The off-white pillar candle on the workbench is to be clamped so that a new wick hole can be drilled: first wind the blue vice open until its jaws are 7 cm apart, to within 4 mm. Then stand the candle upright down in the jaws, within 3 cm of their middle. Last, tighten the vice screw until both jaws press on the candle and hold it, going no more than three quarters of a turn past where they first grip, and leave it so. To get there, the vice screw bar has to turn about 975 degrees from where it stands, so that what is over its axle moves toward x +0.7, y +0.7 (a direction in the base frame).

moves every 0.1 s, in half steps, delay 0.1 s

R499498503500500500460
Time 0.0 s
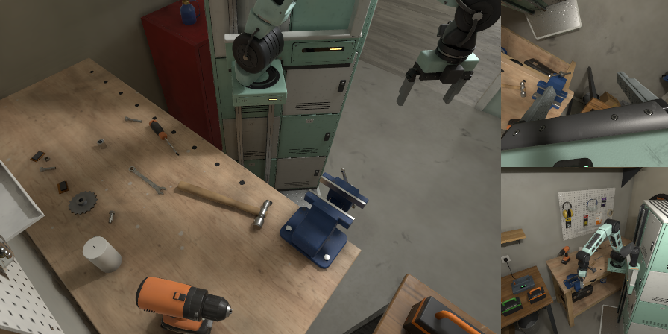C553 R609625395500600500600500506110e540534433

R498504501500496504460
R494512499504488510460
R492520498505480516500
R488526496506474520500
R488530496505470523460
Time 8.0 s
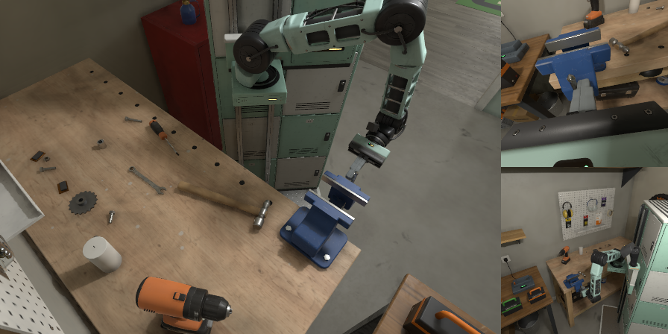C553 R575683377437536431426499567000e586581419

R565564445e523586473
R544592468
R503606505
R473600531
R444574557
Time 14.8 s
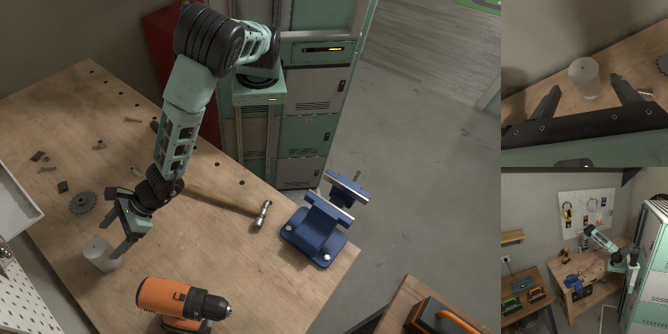C553 R406681326430558458448500586088e481573375

R465528482
R478518488
R487508494
hold
hold
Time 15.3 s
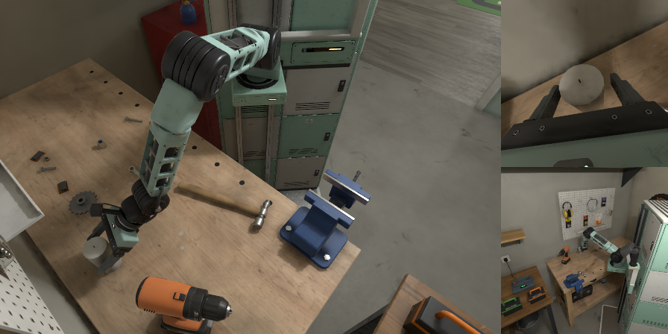C553 R397689321430558458448500586088e475583372

hold
R501496502
hold
R503494501
hold
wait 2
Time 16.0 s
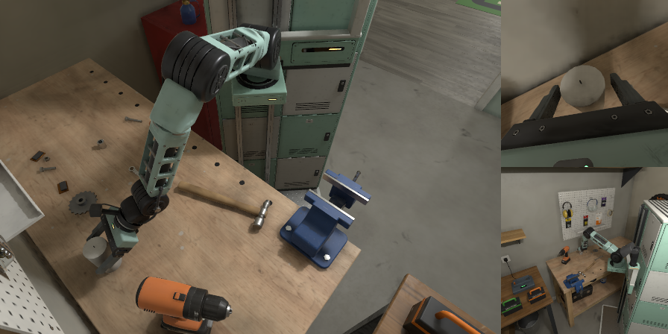C553 R397689321430557457448500585088e475583372

R502496503500500500460
R502496503500500500460
R501496502500500500460
R501498502500500500460
R501498502500500500460
R502498503500500500490
R504496502501500502490
R507482503501498502490
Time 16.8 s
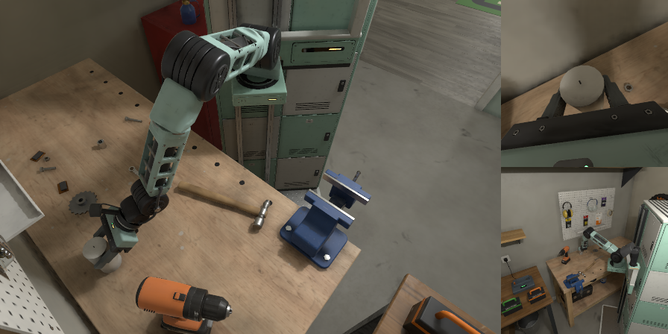C553 R397688321430558457448500585059e475582372

R515466505e519474507
R529446508e527454513
R547438511500496500500e538444519
R566430515
R581432520500496500500
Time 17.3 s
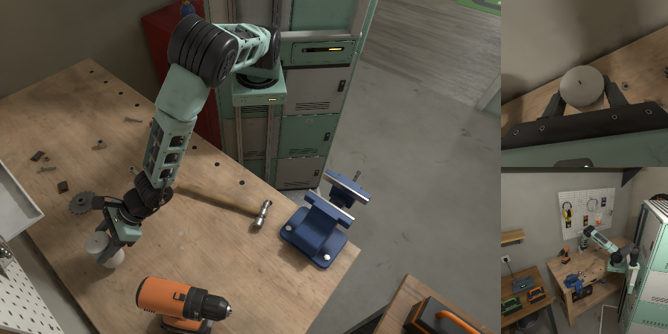C553 R403680322431557456446500584059e481574375

R594436521500494500500
R599442523500494500500
R604450522498494501500
R608456524498494501500
R609464526500494500500e573458534
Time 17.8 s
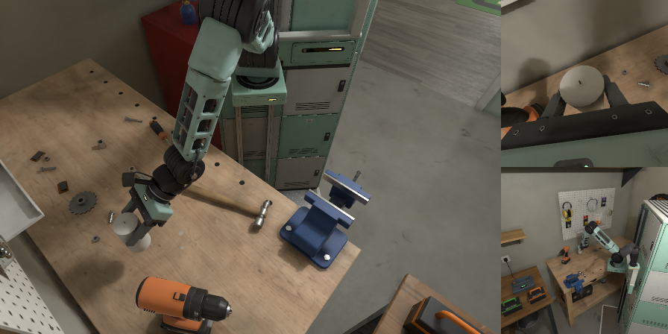C553 R426665327433558453442500582059e496557384

R610472525500496500500
R610478525500496500500
R613482526500494500500
R610484525500494500500
R615484525500494500500
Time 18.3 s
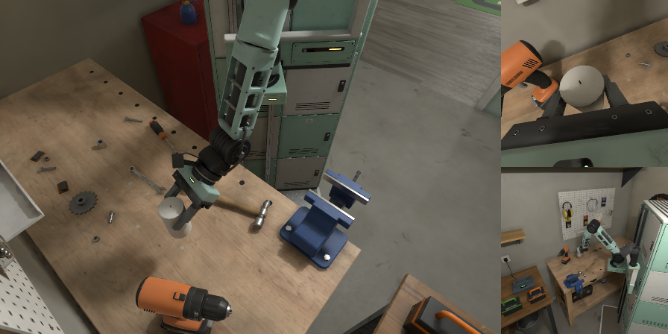C553 R453659333436558450438500579059e514548393

R612480524500496500500
R610474525500496500500
R610472525498494501500
R609474526498494501500
R612476524500494500500
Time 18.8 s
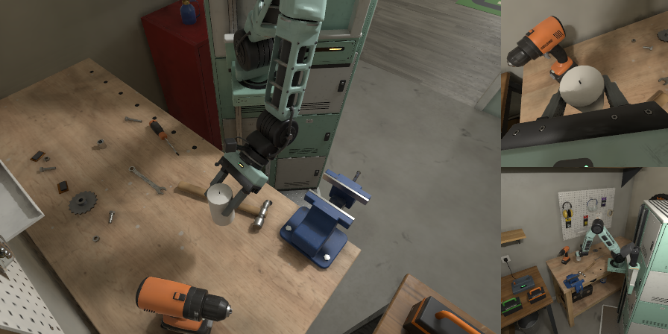C553 R481654339438558447435500576059e527542404

R610478525500494500500
R612484524500494500500
R612488524500496500500
R612492524500496500500
R613494526500494500500
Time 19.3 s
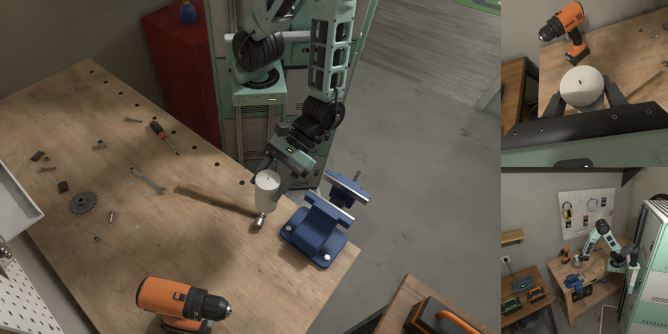C553 R510649345441558444431500572059e536539415

R611496527500494500500
R610498525500494500500
R612504524500494500500
R608508524500494500500
R598510524
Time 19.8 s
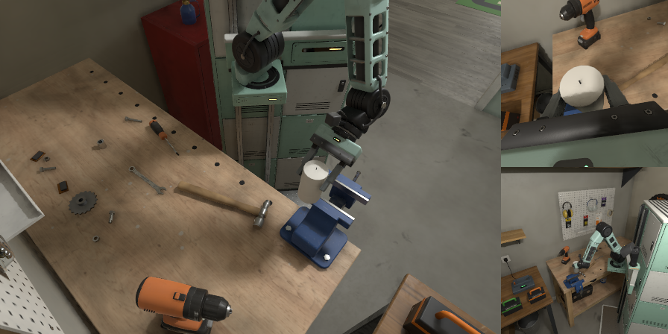C553 R539649351444558441427500569059e546541419

R584510521500496500500
R562510516
R542510511
R522506505
hold
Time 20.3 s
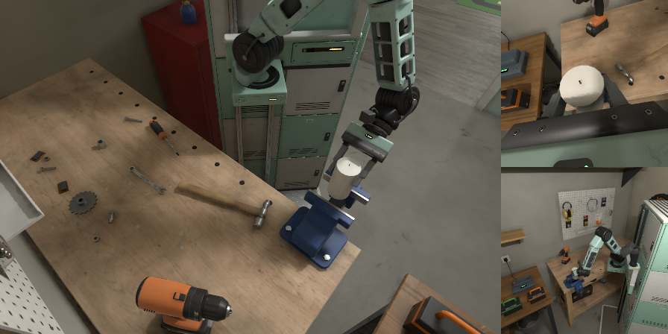C553 R558652356445558440426499567059e555546420

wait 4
R499498503
hold
R499500503
hold
R499498503
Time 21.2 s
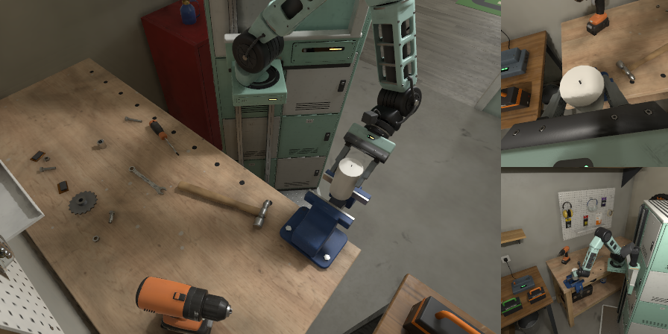C553 R559653356445558440426499567059e556547419

hold
R499498503
R501512502
R500526500
R500544500
R499556503498498501500
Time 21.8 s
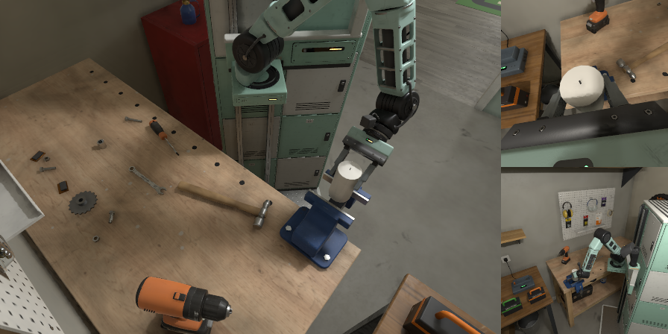C553 R559657356445558440426500567059e557548418

R499560503
R499554503
R501542502
R502530503
R499518503
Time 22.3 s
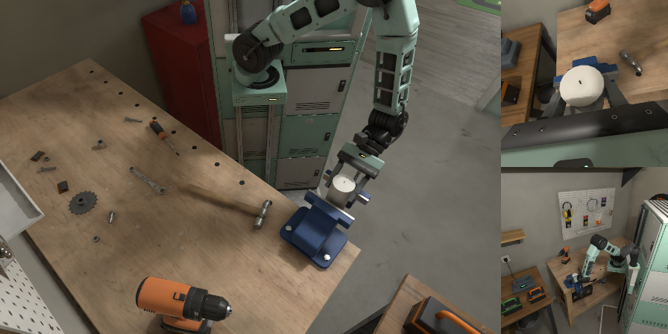C553 R558671356445557439425500566059e566558414

R499510503
R499504503
hold
R501502502
hold
hold
R501498502
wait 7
R499498503500500500521
hold
hold
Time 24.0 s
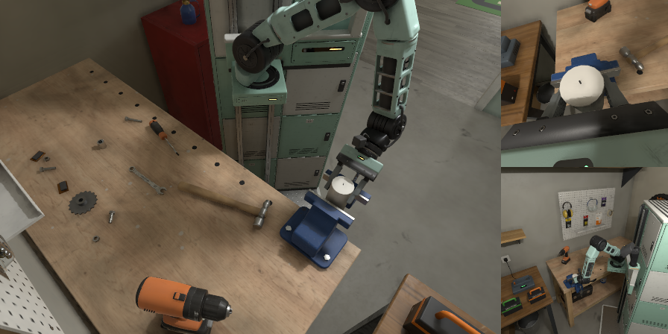C553 R558673356445557439425500566059e567560413

hold
hold
hold
R503496505
R516486521
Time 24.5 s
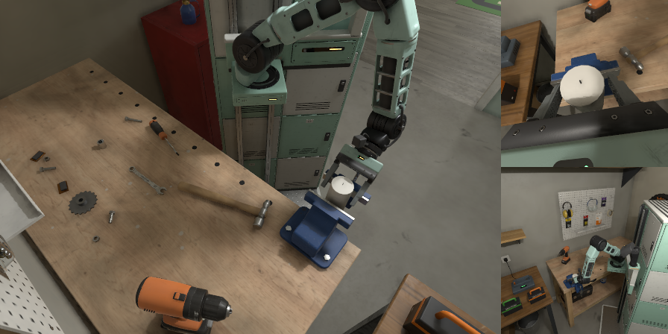C553 R558673356445557439425500566080e567560413

R530474540
R542464563497500502500
R547462579492500505500
R550472591489500509500
R548486591487500513500
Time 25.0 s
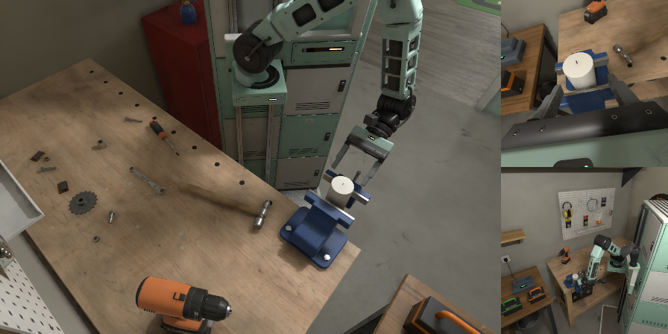C553 R568666370444554437425500566080e568556421

R542498578489502512500
R536506560489502509500
R527508542493500507500
R521506529494500506500
R510502515
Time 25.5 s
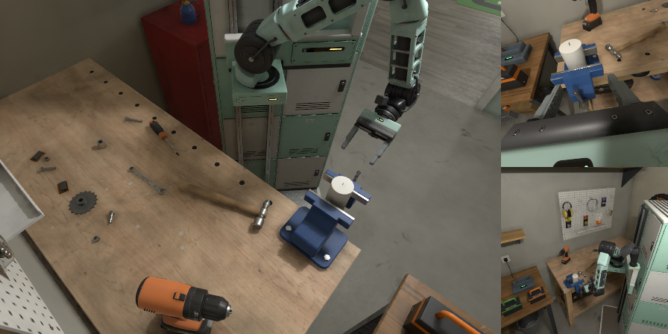C553 R577666386440543433425500566080e578562431

hold
hold
R499500503500500500460
R501504513498500501460
R503512527497500502460
R500528533496500505500
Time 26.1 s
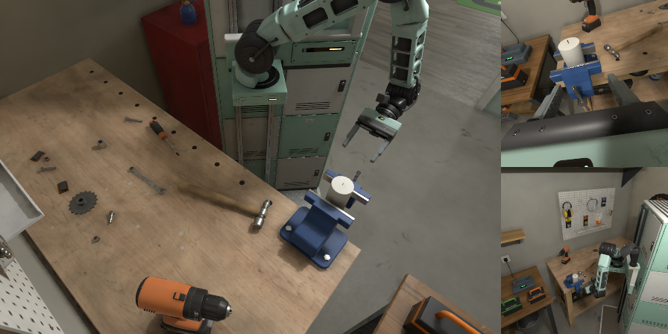C553 R578667389439541432426500567071e580564433

R494542532494500506460
R487556525493500507460
R483564518492500505500
R468572501
R457574484
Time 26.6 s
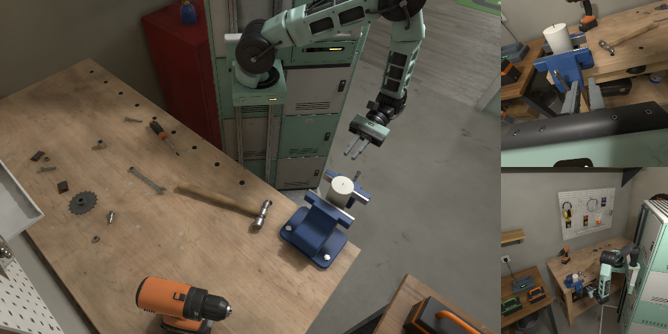C553 R575680395437534430426500567001e589576436

R458582467
R473590460
R497592454
R524584452
R552562444
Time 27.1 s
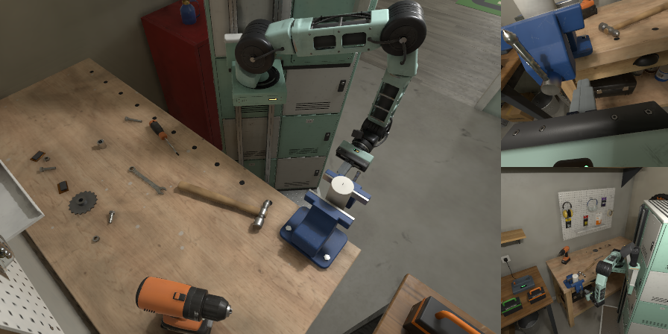C553 R570702385437534430426500567000e595595431

R568530436
R572490434
R572456434
R555422449
R525400472e476418492
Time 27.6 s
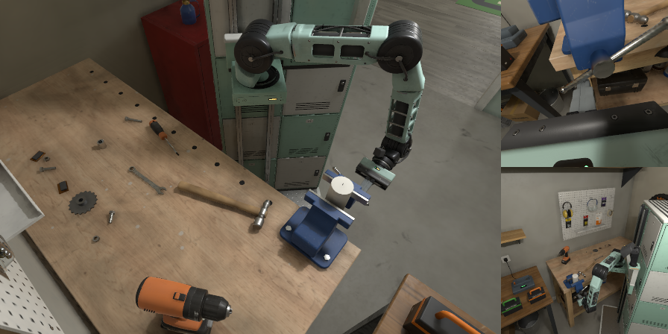C553 R585703370437534431426500568000e595604424

R490394504
R463400528498498501500
R438430551
R424468567
R424516567
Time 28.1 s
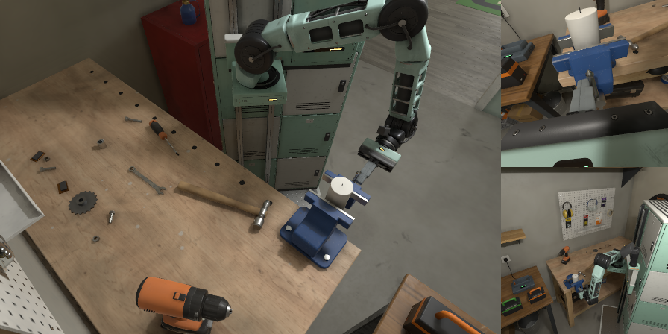C553 R579683375438535430425501566000e589583426

R428550562
R453582541
R481600519
R514600489
R541590467
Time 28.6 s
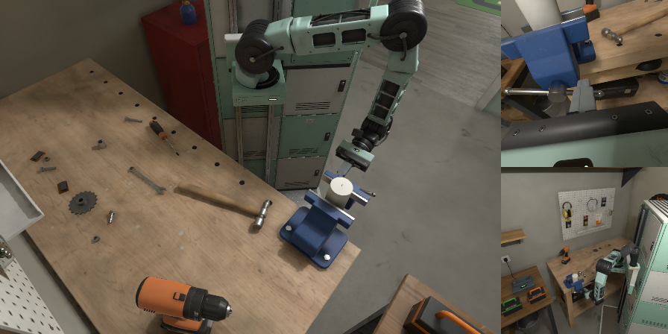C553 R568699383438533429425501566000e594592430

R565554445
R576516433
R573470433
R564438441
R536408463
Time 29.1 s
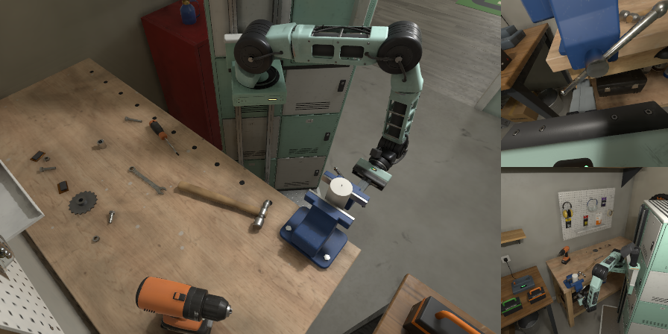C553 R583704370437534431426500567000e595604424

R506396491e474408500
R474400519
R450416541
R437450554
R439482553
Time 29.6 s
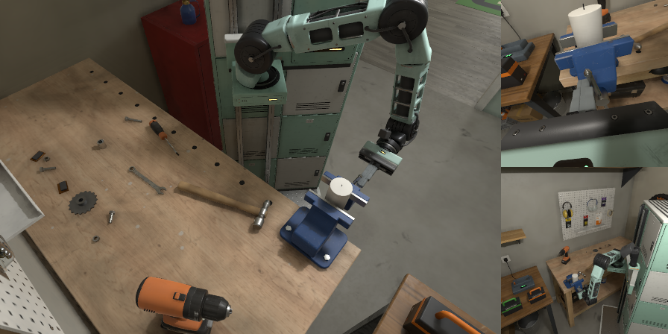C553 R579683373438535430425500566000e590584425

R448506545
R460514537
R474518526
R483516518
R492510510
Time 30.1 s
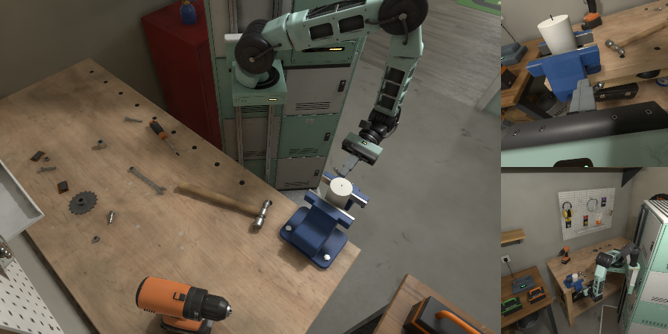C553 R569685381438534430425500566000e589581429

R497504507
hold
hold
R499504506
R497508507
R494510509
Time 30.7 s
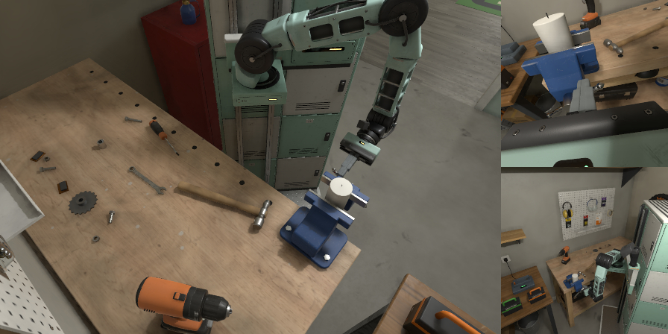C553 R568686382438534430425500566000e590582430

R494510509
R494512509
R495512508
R495512508
R495512508
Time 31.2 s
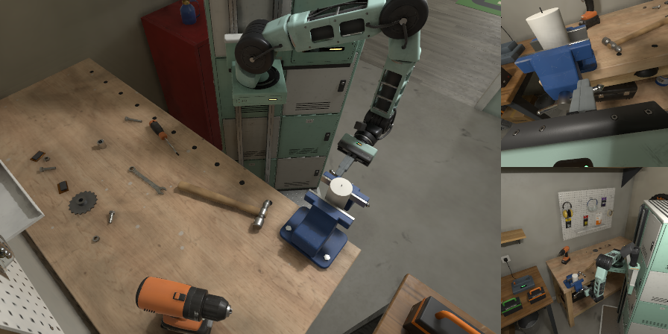C553 R567688383438534430425500566000e591584430

R494514509
R494516509
R494518509
R494520509
R500498500500500500500
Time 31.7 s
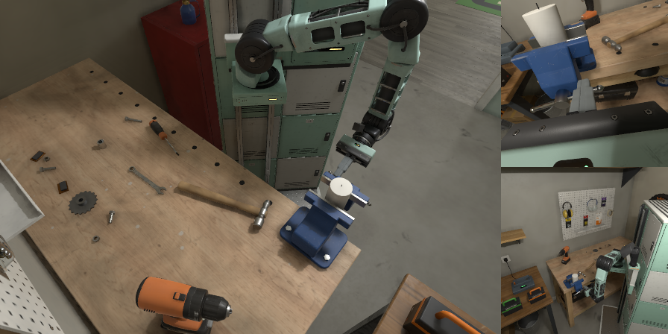C553 R566690383438533429425501566000e592586430

R500496500502500499500
hold
hold
hold
hold
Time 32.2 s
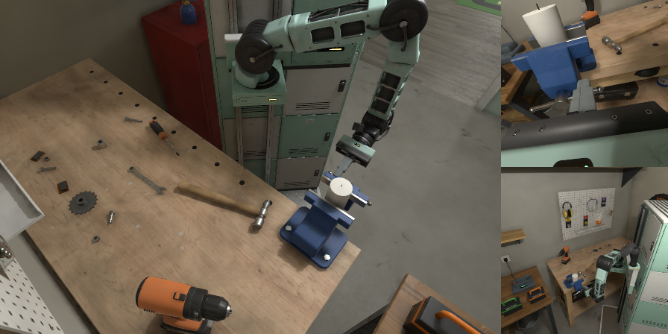C553 R566689383438533429425501566000e592586431

R503494501
R508488505
R521484518
R533486534
R544486543
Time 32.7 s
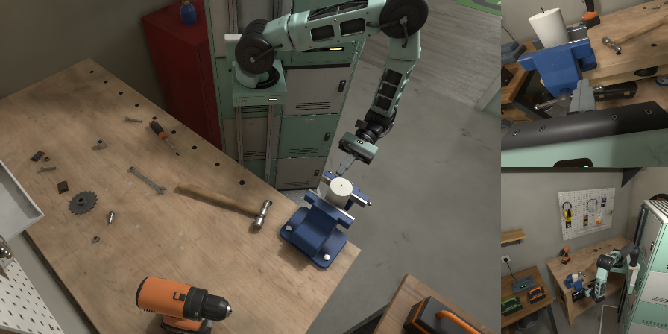C553 R569687385438533429425501566000e591584431

R545486545
R530490533
hold
hold
hold
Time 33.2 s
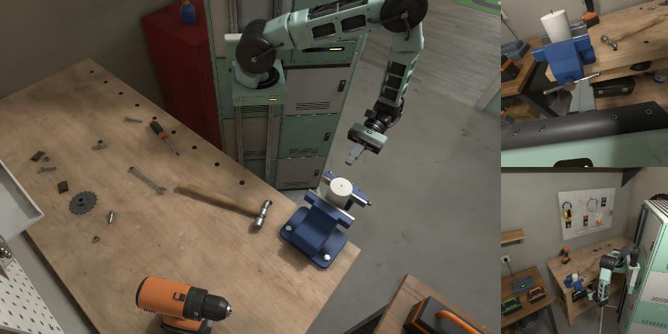C553 R577685393438533429425501566000e592583437

hold
hold
R500500500
hold
hold
R500498500
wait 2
R508484509500500500540
R520466516500500500540
R530446517502500499540
R531436509502502499540
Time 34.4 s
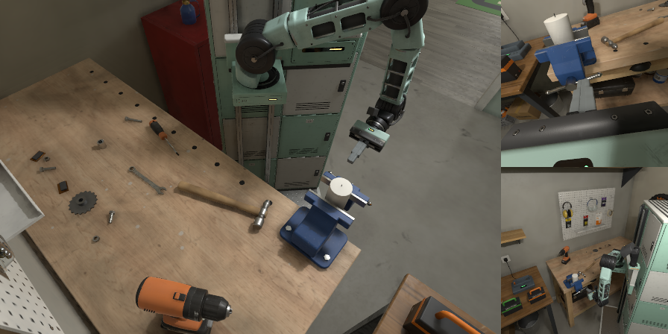C553 R579682394438533429425501566000e591581437

R528438499500502500540
R519450493500502500540
R511464491500500500540
R509474492500500500530
R504486495
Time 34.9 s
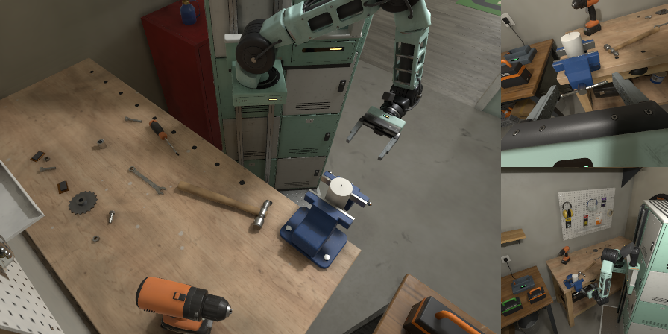C553 R585669394438534430425500567105e586571438

hold
hold
hold
hold
hold
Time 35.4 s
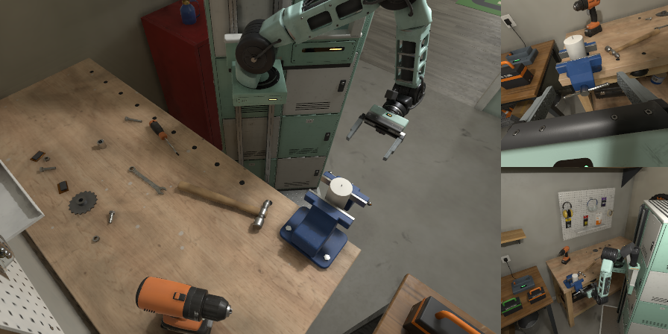C553 R585667393437534430425500567110e586570438

hold
hold
hold
hold
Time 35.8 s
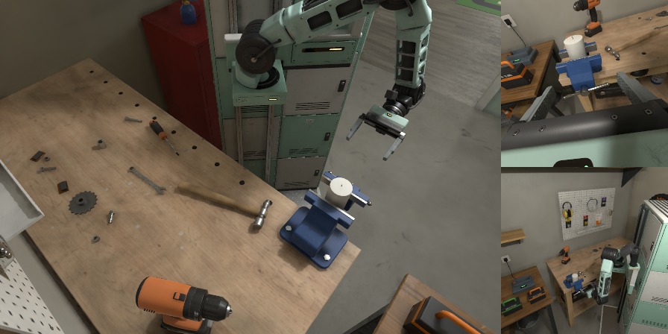C553 R585667393437534430425500567110e586570438

hold
hold
hold
R500498500
done
